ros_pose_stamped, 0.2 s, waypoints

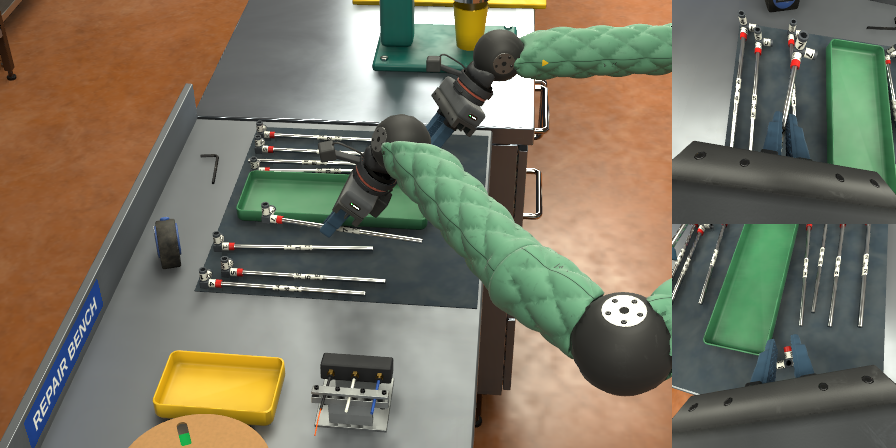R 927 483 947, 25 59 -77, 92 -39 0, 20. L 838 756 956, 46 34 -82, 60 -80 0, 7. Camera -307 1536 1990, 66 -46 -60, -60 -80 -5
right_pose: {position: {x: 0.9267, y: 0.4834, z: 0.9468}, orientation: {x: -0.784, y: -0.520, z: -0.282, w: 0.189}}
right_gripper: {position: 0.0205}
left_pose: {position: {x: 0.8385, y: 0.7556, z: 0.9561}, orientation: {x: -0.906, y: -0.302, z: -0.283, w: 0.093}}
left_gripper: {position: 0.0070}

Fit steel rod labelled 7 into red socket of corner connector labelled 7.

right_pose: {position: {x: 0.9270, y: 0.4835, z: 0.9468}, orientation: {x: -0.782, y: -0.522, z: -0.283, w: 0.190}}
left_pose: {position: {x: 0.8438, y: 0.7830, z: 0.9029}, orientation: {x: -0.866, y: -0.404, z: -0.266, w: 0.126}}
left_gripper: {position: 0.0001}
